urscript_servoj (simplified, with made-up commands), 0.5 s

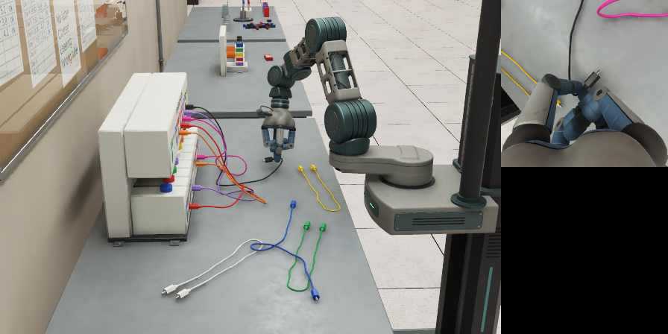R joints 10 60 29 106 -25 62 40, 406 -278 36, 8 37 -93, 4 -93 -37, 0, tips 0 -18 155, -23 0 94, 0 -3 147, 16 0 123. Torso joints 575. Base. Camera 564 1698 789, -3 -93 -37, -100 4 -1
servoj([0.1671, 1.0515, 0.5019, 1.8511, -0.4436, 1.0782, 0.6915])
rq_move(255)
set_thumb([0.000, -0.018, 0.155])
set_index([-0.023, 0.000, 0.094])
set_middle([0.000, -0.003, 0.147])
set_ring([0.016, 0.000, 0.123])
set_torso([0.575])
set_base([0.000, 0.000, 0.0000])

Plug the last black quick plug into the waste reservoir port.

servoj([0.0500, 1.0632, 0.3534, 1.9107, -0.2338, 1.0164, 0.6681])
set_thumb([0.000, -0.009, 0.150])
set_index([-0.023, 0.000, 0.097])
set_middle([0.000, -0.006, 0.145])
set_ring([0.019, 0.000, 0.117])
set_base([0.000, 0.000, -0.0001])
